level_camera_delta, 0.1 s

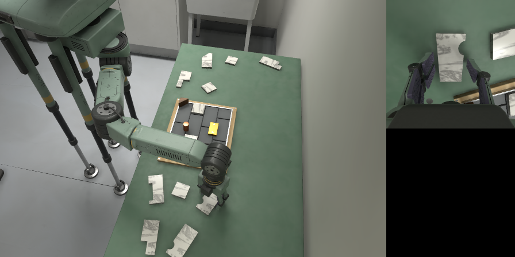R 62 915 393, 0 100 0, -81 0 59, 64. Base. Camera 942, 0 80 59, 100 0 0

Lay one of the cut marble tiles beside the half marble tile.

R500503500500500500500 B500500500
